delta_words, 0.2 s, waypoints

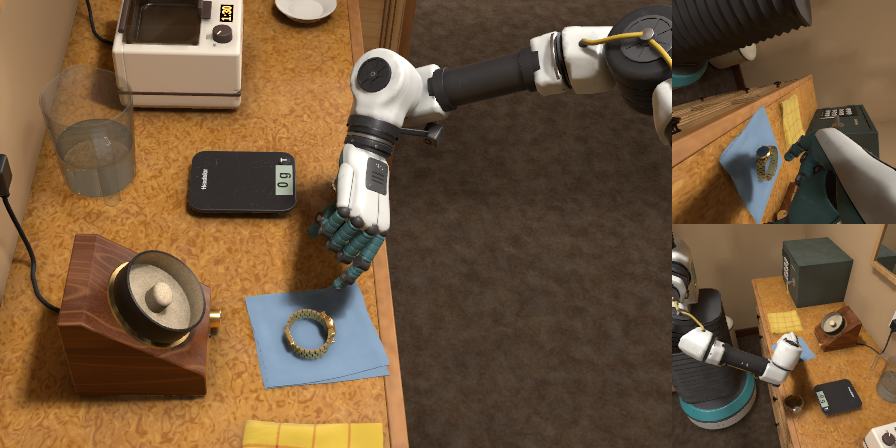R 46 842 719, -54 81 -22, 33 -4 -94, 53, tips 15 1 125, 15 93 125, 6 44 74, -10 40 66, -21 39 60. Camera 917, 5 74 67, 100 -7 0

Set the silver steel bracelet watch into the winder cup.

R right 18 up 3 away 71 tipaway 3 cw 4 tipright 4 open 1t500500500i500500500m500500500r500500500l501500499
